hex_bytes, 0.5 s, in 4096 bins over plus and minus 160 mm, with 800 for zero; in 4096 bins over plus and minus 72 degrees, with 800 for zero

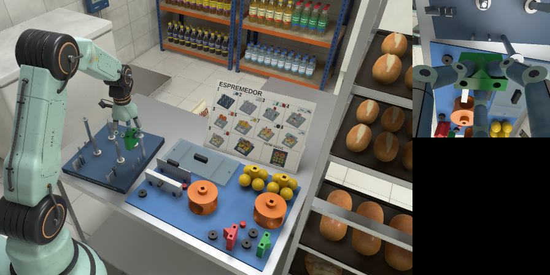R -283 814 946, 1 100 -1, 76 0 65, 20, tips 0 -17 144, 13 8 143, -20 10 146. Base. Camera 1022, 0 66 75, 100 -1 0

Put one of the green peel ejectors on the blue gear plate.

8267F3B6A808805849F6180080080080780C80E80D801800800800800
